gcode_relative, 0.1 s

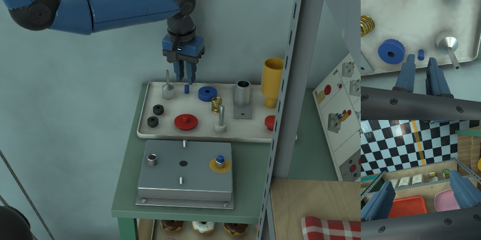R 341 -310 161, 0 0 -100, 0 100 0, 94. L 442 466 61, 5 14 -99, -93 36 0, 22. Base. Camera 518 -504 682, -7 78 -62, 100 9 -1

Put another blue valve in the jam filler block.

T2 G91 G1 X-0.1 Y1.9 Z-7.2
